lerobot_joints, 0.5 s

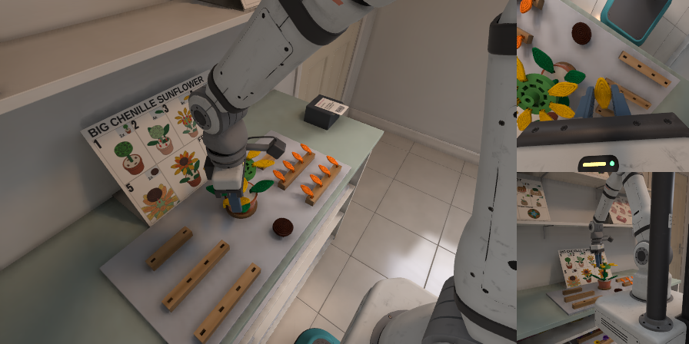R joints 2 17 122 -4 45 144, 468 -27 205, -8 -5 -100, -60 80 1, 27. Torso joints 581. Base. Camera 218 222 644, 43 -55 -71, -78 -63 2
{"j1.pos": 2.3, "j2.pos": 17.1, "j3.pos": 122.0, "j4.pos": -4.0, "j5.pos": 45.2, "j6.pos": 143.6, "grip.pos": 24, "t1.pos": 580.8, "forward.pos": 0.0, "left.pos": 0.0, "turn_left.pos": 0.0}

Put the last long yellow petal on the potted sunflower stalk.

{"j1.pos": 13.6, "j2.pos": 20.2, "j3.pos": 114.0, "j4.pos": -2.6, "j5.pos": 51.6, "j6.pos": 165.1, "grip.pos": 0, "t1.pos": 580.7, "forward.pos": 0.0, "left.pos": 0.0, "turn_left.pos": 0.0}
